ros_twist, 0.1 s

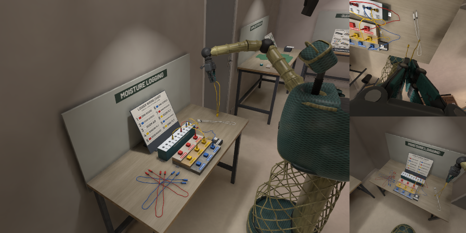R 745 -302 439, -29 8 -95, -26 -97 -1, 3. Base. Camera 300 1427 1166, 37 -77 -52, -91 -40 -5

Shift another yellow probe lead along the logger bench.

twist: {linear: {x: -0.002, y: -0.002, z: 0.024}, angular: {x: 0.00, y: 0.00, z: 0.00}}
gripper: {position: 0.000}
cmd_vel: {linear: {x: 0.000, y: 0.000}, angular: {z: 0.00}}
